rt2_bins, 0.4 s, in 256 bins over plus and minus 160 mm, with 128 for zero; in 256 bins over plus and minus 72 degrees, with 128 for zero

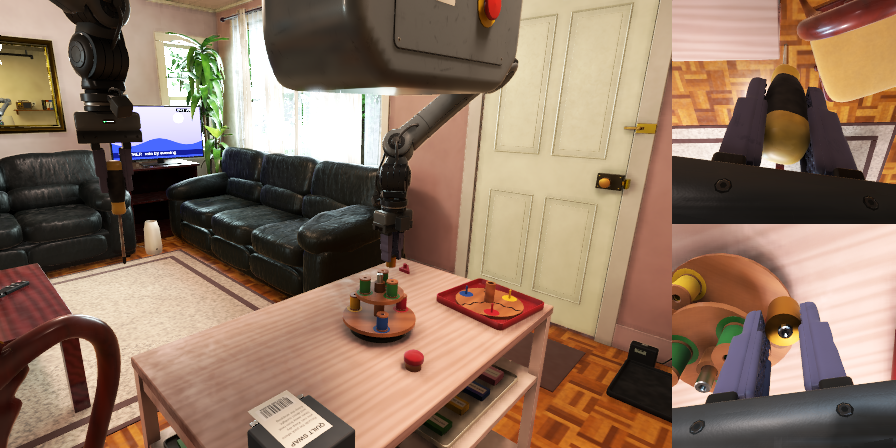R 289 -382 962, 0 0 -100, -15 -99 0, 25. L 430 219 1203, 0 0 -100, 21 98 0, 27. Base. Camera -351 436 1330, 70 -67 -27, -69 -72 1

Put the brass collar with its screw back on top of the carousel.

0 102 185 149 128 128 112 214 128 128 128 128 128 128 206 128 128 128
